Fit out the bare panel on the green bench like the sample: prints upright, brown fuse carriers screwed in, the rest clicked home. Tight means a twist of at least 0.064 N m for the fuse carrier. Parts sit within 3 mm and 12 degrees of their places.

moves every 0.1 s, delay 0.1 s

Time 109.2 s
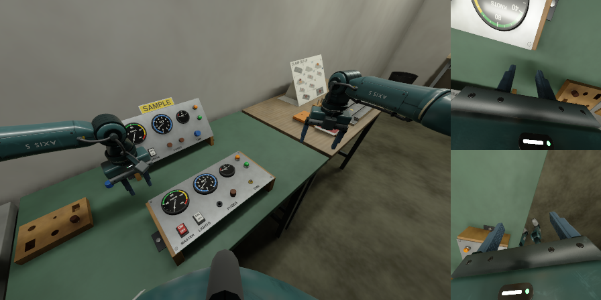C540 R584592370500600500592500461094e603533298 L431607333501600499425500434042e381535280 E500540

L441513527
L441514527500499501500
L443516527500499501500e503506504
L445519526e506506509
L451521523501499501500
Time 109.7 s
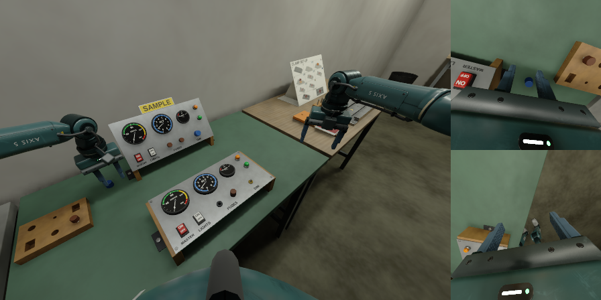C540 R584592370500600500592500461094e603533298 L401614347501600499426500433042e379539277 E500540

L464521517
L479518511
L491511505
hold
L501500500500499500500
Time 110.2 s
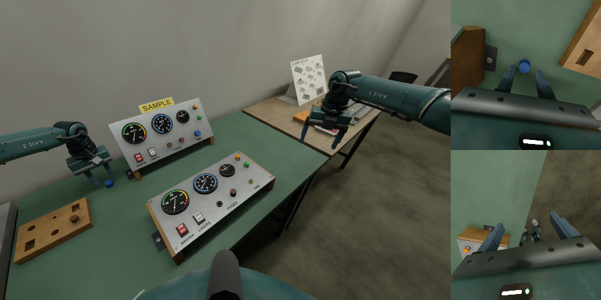C540 R584592370500600500592500461094e603533298 L387622354501600499427500432042e383543282 E500540

hold
L501501500
L502507501
L502512502500500501500
L501514502
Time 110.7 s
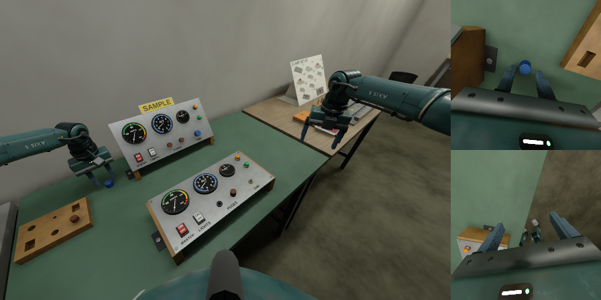C540 R584592370500600500592500461094e603533298 L388624354501600499427500431042e383544282 E500540

L501512501
L500509500
L500505500
L500503500
hold
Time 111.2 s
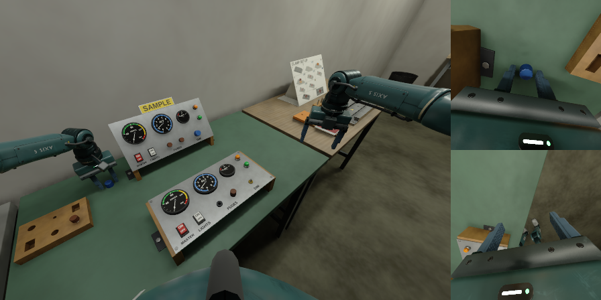C540 R584592370500600500592500461094e603533298 L388629354500600499427499431042e384546284 E500540

hold
L500500500500500500460
L500500500500500500460
L500500500500500500460
hold
hold
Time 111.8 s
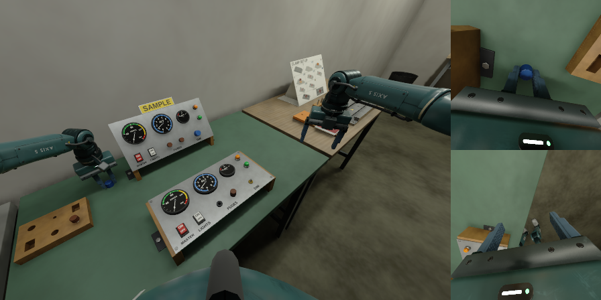C540 R584592370500600500592500461094e603533298 L388629354500600499427499431026e384547284 E500540

hold
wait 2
L500494500
L502487498
L512480491
L525477483
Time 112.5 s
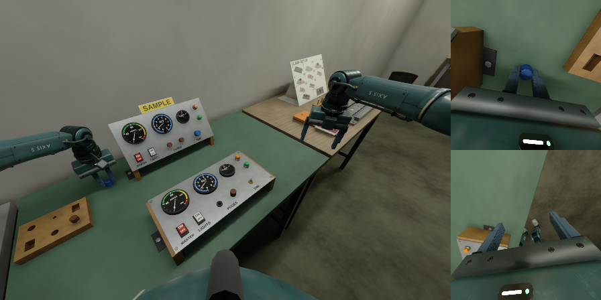C540 R584592370500600500592500461094e603533298 L389626354500600499427500431025e384545283 E500540

L541474479500499500500
L553473479500498499500
L562474483500498499500
L564478487500498499500e508489511
L567481490499498500500e514488518
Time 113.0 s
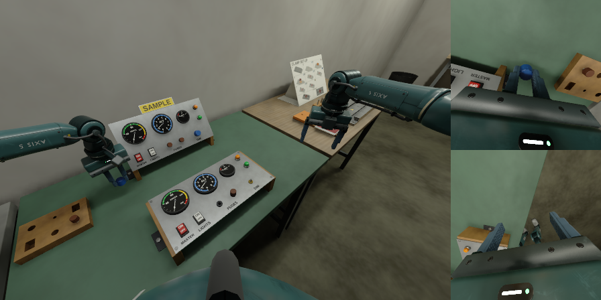C540 R584592370500600500592500461094e603533298 L413612344500600500429500430025e379539278 E500540

L567484492499497500500e520488524
L567486494
L568487496500498499500
L569489497500498499500
L569490498500497499500
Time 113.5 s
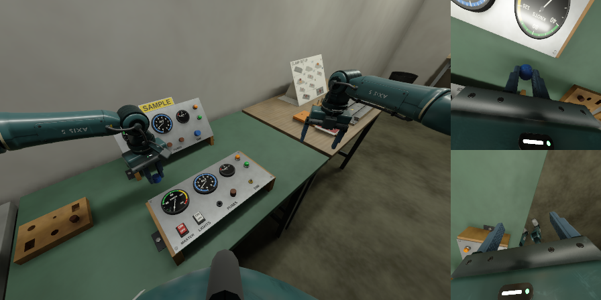C540 R584592370500600500592500461094e603533298 L448605340499600500432500427025e391533290 E500540

L568491499
L569492500500498499500e549494528
L569494501500498500500
L568495502501498500500
L569498502500498499500
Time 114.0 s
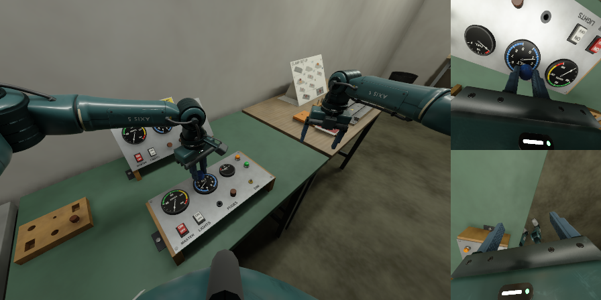C540 R584592370500600500592500461094e603533298 L484601340499600500435499424025e415531306 E500540

L569500503500497499500
L566503503
L562506504501498500500
L545510503
L528512503501499499500
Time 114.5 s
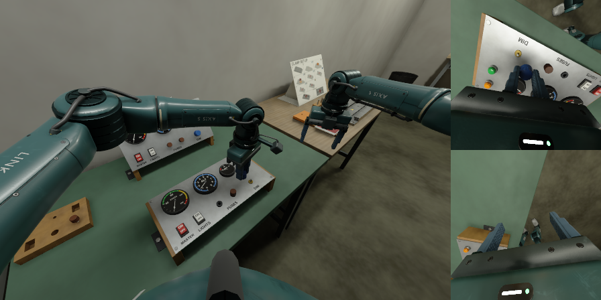C540 R584592370500600500592500461094e602533298 L518602341499600500438499422025e447534312 E500540

L512509502501499499500
hold
hold
hold
L499502502499500499500
L500505503498500498500
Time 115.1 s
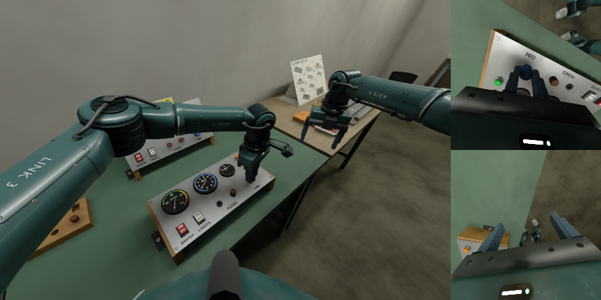C540 R584592370500600500592500461094e603533298 L523605341500600501439501421025e454537311 E500540

L500507503
L500507501
L500507500
L500507500
L500509500
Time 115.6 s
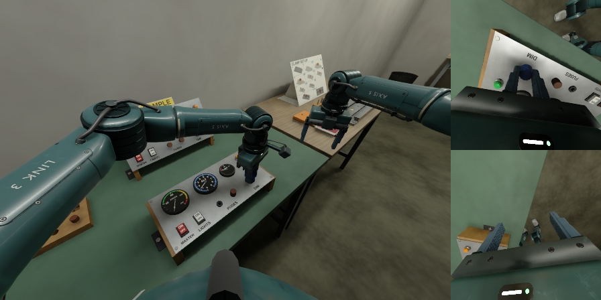C540 R584592370500600500592500461094e603533298 L523608342502600499439500421025e454539311 E500540

L500510500
L500513500
L500517500
hold
hold
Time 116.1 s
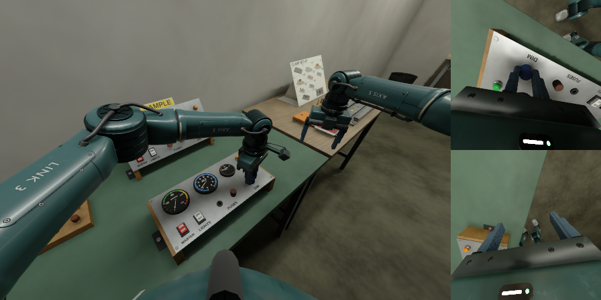C540 R584592370500600500592500461094e603533298 L523609343502600499439501421025e455541312 E500540

L500508500
L500501501
L500499501
hold
hold
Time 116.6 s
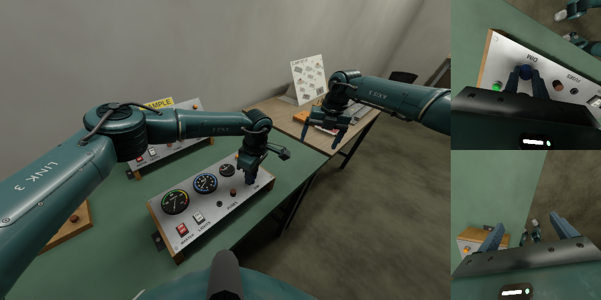C540 R584592370500600500592500461094e603533298 L523609342502600499439500421025e455540311 E500540

hold
L500499501500500500514
hold
hold
L500500499
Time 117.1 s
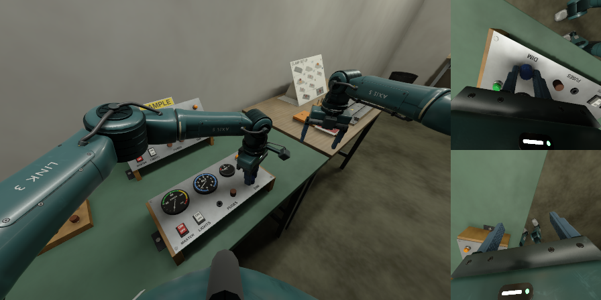C540 R584592370500600500592500461094e603533298 L523609342502600499439500421035e455540311 E500540

hold
hold
hold
L500489500
L497479500
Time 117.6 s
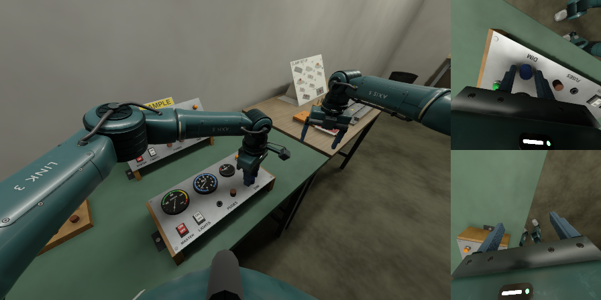C540 R584592370500600500592500461094e603533298 L523609342502600499439500421039e455540311 E500540

L481476497
L462482492500499500495
L445488489500498500500
L437494486500498500500
L433498485500498500500
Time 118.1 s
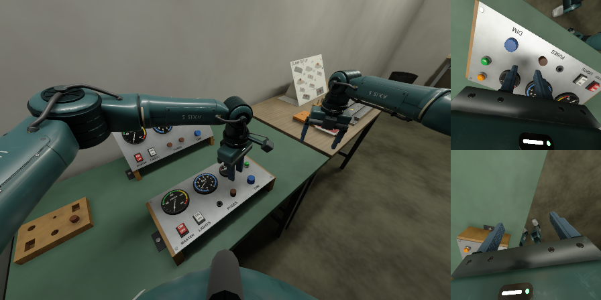C540 R584592370500600500592500461094e603533298 L506599339502600499440501420034e439533311 E500540

L433500486499498500500
L432502486499498501500e439493477
L432503485499498501500
L433504485500498501500
L433505486500498501500
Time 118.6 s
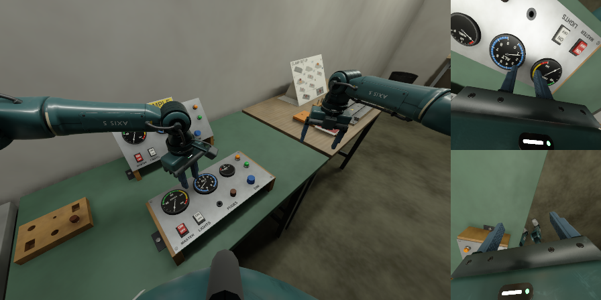C540 R584592370500600500592500461094e603533298 L471600332502600499443501418034e406530301 E500540

L433506486500498501500
L433506486500498501500
L433507486500498501500
L433508486500497501500
L434509486e471508451
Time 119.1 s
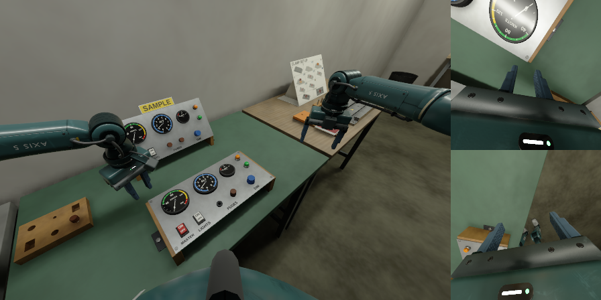C540 R584592370500600500592500461094e603533298 L436603325501600500446501416034e381533279 E500540

L434510487499498501500e476505451
L434511487500498501500
L435512487500497501500
L437514487
L443516488500498501500
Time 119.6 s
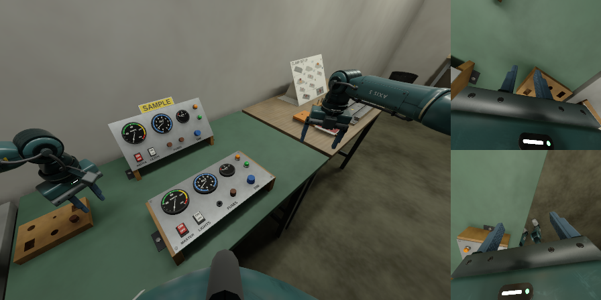C540 R584592370500600500592500461094e603533298 L402608318501600500450500413034e368538253 E500540

L457517492500498501500
L472516495
L488510498
hold
hold
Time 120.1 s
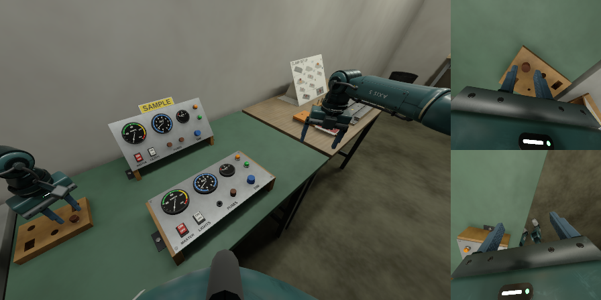C540 R584592370500600500592500461094e603533298 L386615314500600500452500412034e367541244 E500540

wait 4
L501500500
hold
hold
hold
L499506500500500500497
L499511500
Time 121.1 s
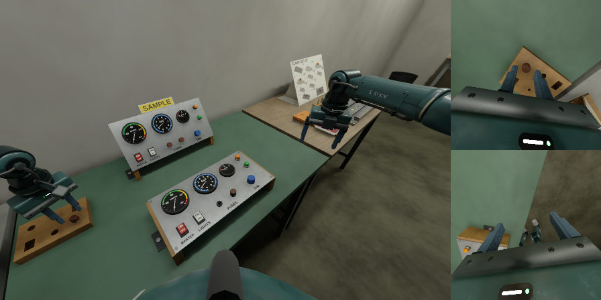C540 R584592370500600500592500461094e603533298 L386615315500600500452500412034e367541244 E500540

L499513500
L499511500
L499508500
L500505500
hold
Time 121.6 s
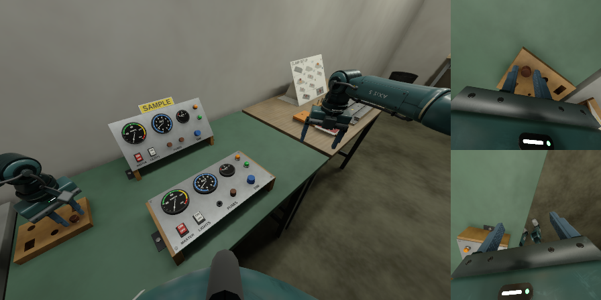C540 R584592370500600500592500461094e603533298 L385621315500600500452500412031e367541245 E500540

L500501500
L500500500500500500469
hold
hold
hold
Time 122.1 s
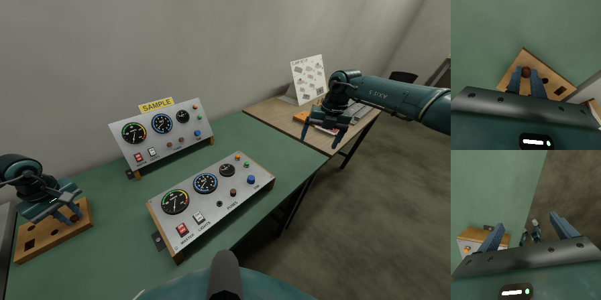C540 R584592370500600500592500461094e603533298 L386621315500600500452500412019e367541246 E500540

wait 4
L499500499
hold
hold
hold
L500495500
L500489500
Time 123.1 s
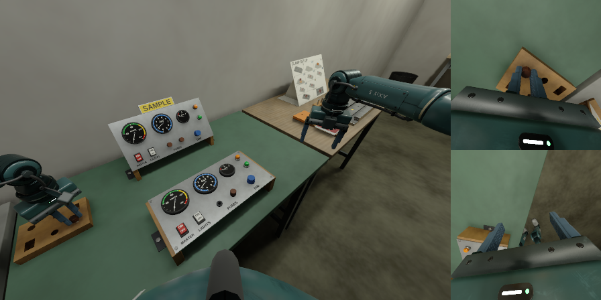C540 R584592370500600500592500461094e603533298 L385621314500600500452500412018e367541245 E500540

L500481500
L503476500
L520475502500499500500
L540477503
L557479504500499500500e505492523
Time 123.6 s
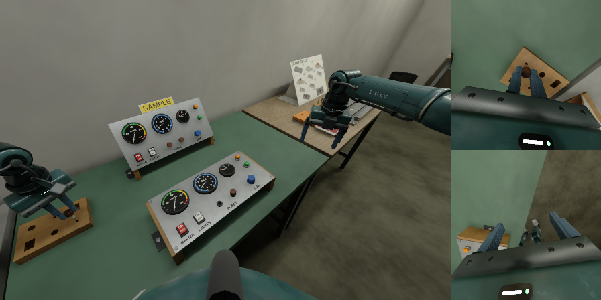C540 R584592370500600500592500461094e603533298 L388612315500600500452500412018e367541244 E500540

L564481504e507490531
L566484504500498499500e510488538
L567486504500498499500e514487543
L568487505500498499500
L568489504500498500500
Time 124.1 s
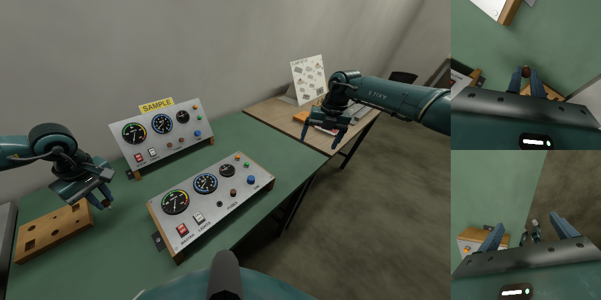C540 R584592370500600500592500461094e603533298 L420602317500600500454500411018e371536260 E500540

L568489504500498499500
L568490504500498499500
L568492505500498499500e545489551
L569493505500498499500e551487548
L568495505500498499500
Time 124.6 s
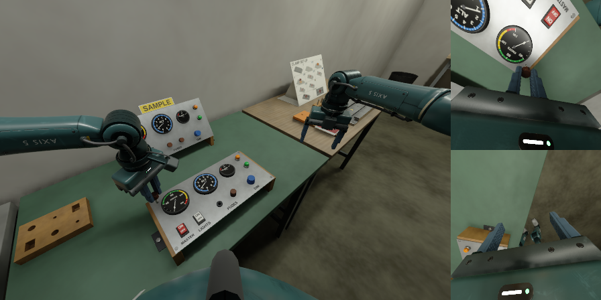C540 R584592370500600500592500461094e603533298 L456597319499600500457500409018e388530287 E500540

L567498505
L566503504500498500500
L561507504500498500500
L545513503
L526515502500499499500
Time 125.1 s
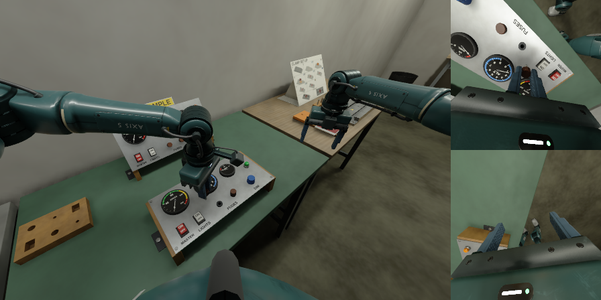C540 R584592370500600500592500461094e603533298 L490597321499600500461499408018e417528306 E500540

L509511501
hold
hold
hold
L500502501
L499504501
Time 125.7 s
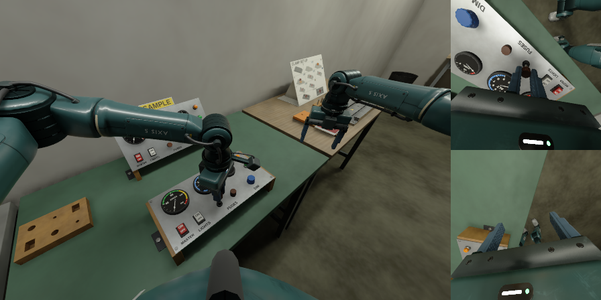C540 R584592370500600500592500461094e603533298 L497601321500600500462500408018e424531309 E500540

L499506500
L499507500
L500508500
L500509500
L500510500
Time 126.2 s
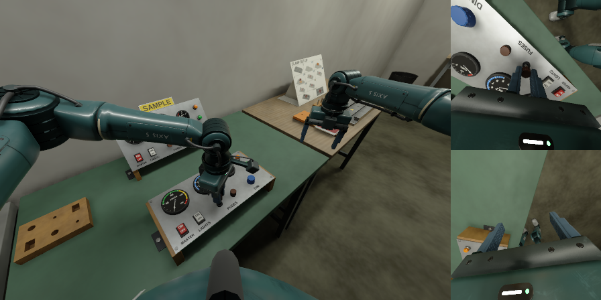C540 R584592370500600500592500461094e603533298 L496604321500600500462500408018e424533309 E500540

L500511500
L500509500
L500507500
hold
hold
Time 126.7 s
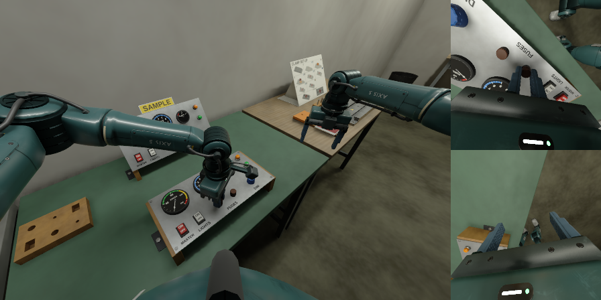C540 R584592370500600500592500461094e603533298 L496609321500600500461500408018e424535309 E500540

hold
L500503501500508500500
L500503501500518500500
L500503501500534500500
L500503501500549500500e500499500
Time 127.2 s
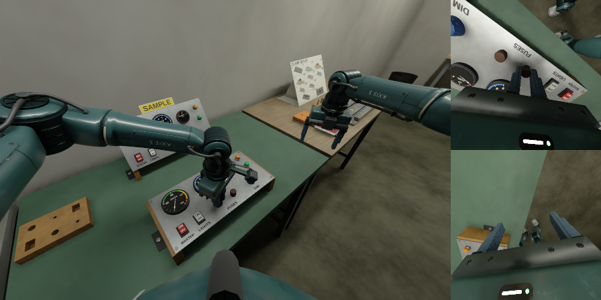C540 R584592370500600500592500461094e603533298 L496609321500600500446500416018e424535309 E500540

L500503501500557500500
L500503501501559500500
L500503500501559500500
L500503500501559500500
L500503500501559500500
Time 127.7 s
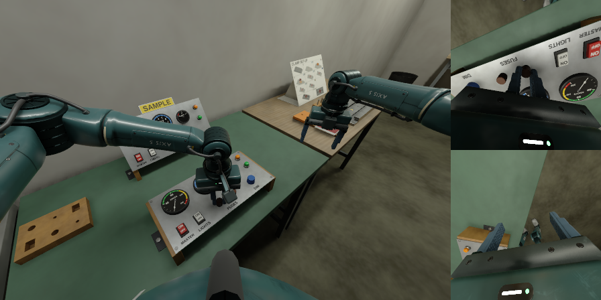C540 R584592370500600500592500461094e603533298 L497609321500600500400500500018e424535309 E500540

L499503500501559500500
L499503501500559500500
L499503501500559500500e500499500
L499503501501558500500
L499503501501559500500
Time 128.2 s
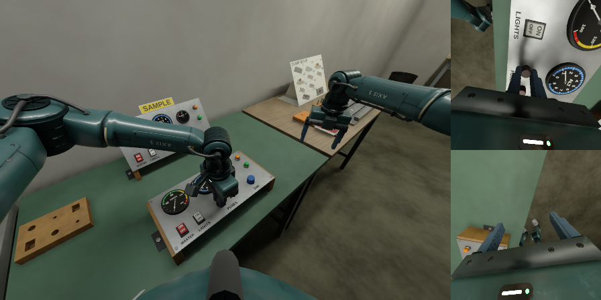C540 R584592370500600500592500461094e603533298 L497609321500600500450500586018e424536309 E500540

L499502501501559500500
L499502501501559500500
L499502501501558500500
L499502501501559500500
L499502502501559500500
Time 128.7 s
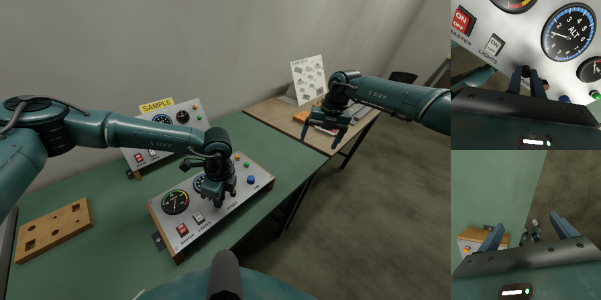C540 R584592370500600500592500461094e603533298 L497609321500600500549500587018e424536309 E500540

L499502502501559500500
L499502502501559499500e500500500
L499502502501559499500
L499502502501559499500
L499502502501559499500
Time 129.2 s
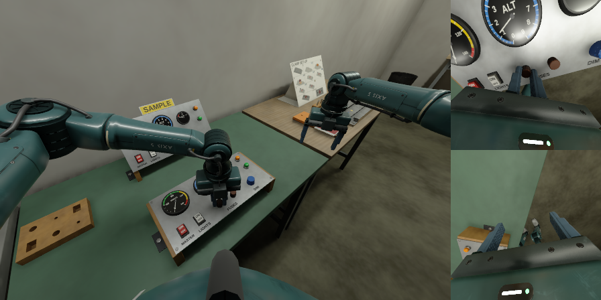C540 R584593370500600500592500461094e603534298 L497611321500600500600500502018e424537310 E500540

L500502502501559499500
L500502502501559499500
L500502502501559499500
L500502502501555499500
L500501502501535499500
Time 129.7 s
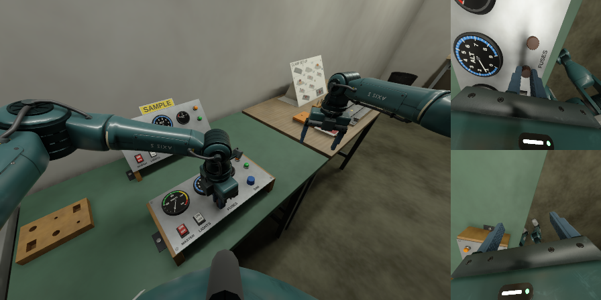C540 R584593370500600500592500461094e603534298 L496611321500600500553500415018e424538309 E500540

L500501502501515499500
hold
hold
L500500500500500500500
hold
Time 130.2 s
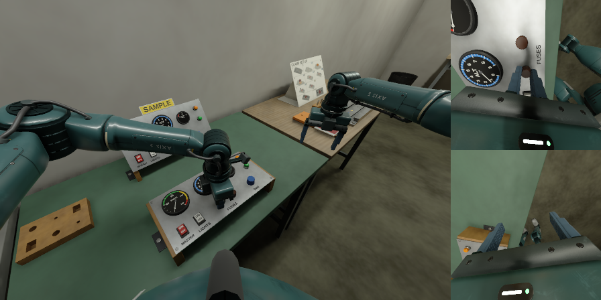C540 R584593370500600500592500461094e603534298 L496611321500600500533500405018e424538309 E500540

hold
hold
L500500500500500500512
hold
hold
hold
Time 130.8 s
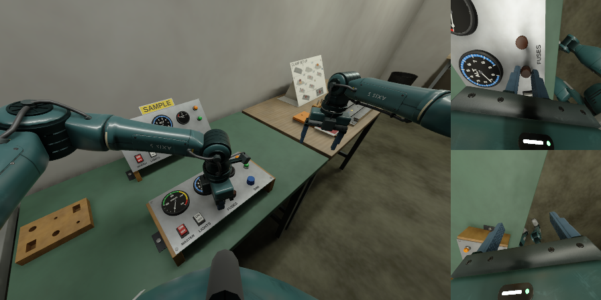C540 R584593370500600500592500461094e603534298 L496611321500600500533500405028e424538309 E500540

L500500500500498500500
L500501501500481500500
L500501501500460500500
L500501501500447500500
L500500500500443500500
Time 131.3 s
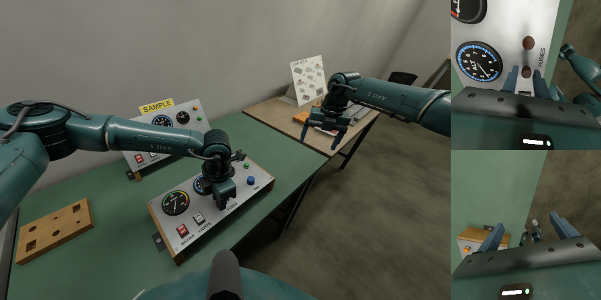C540 R584593370500600500592500461094e603534298 L496611321500600500557500418030e424539309 E500540

L500500500499443500500
L500500500499443499500e501499500
L500500500500443499500
L500500500500443500500
L500500500499443500500
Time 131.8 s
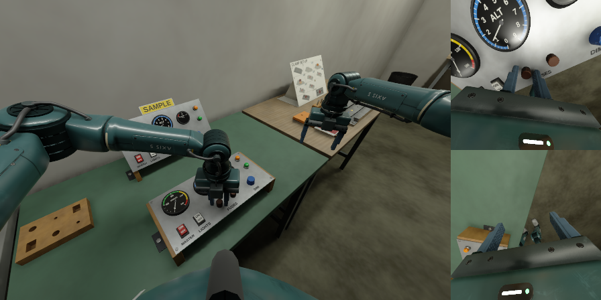C540 R584593370500600500592500461094e603534298 L496611321500600500600500504030e423539309 E500540

L500500500499443500500
L500500500500443500500
L500500500500443500500e501498500
L500500500500443500500
L501500500499443500500
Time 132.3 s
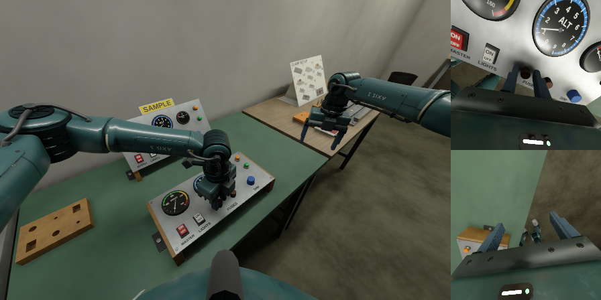C540 R584593370500600500592500461094e603534298 L496611321500600501549500587030e423539309 E500540

L501500500499443500500
L500500500500443500500
L500500500500443500500
L500500500500443500500e500499500
L499500500500443500500
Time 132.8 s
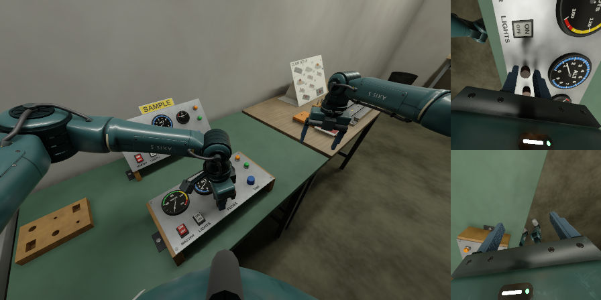C540 R584593370500600500592500461094e603533298 L497611321500600500452500588030e423540309 E500540

L500500500500445500500
L500501500499461500500
L500500500500483500500
L500500500500496500500
L500500500500500500470
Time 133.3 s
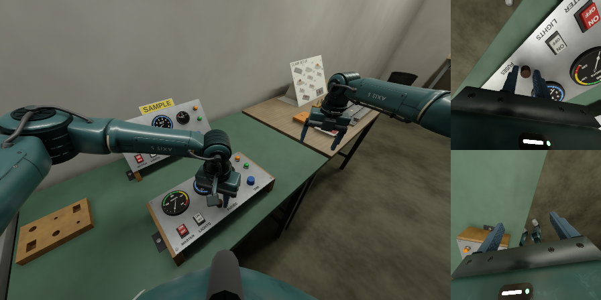C540 R584593370500600500592500461094e603534298 L497611321500600500405500531030e423541309 E500540

hold
hold
hold
hold
hold
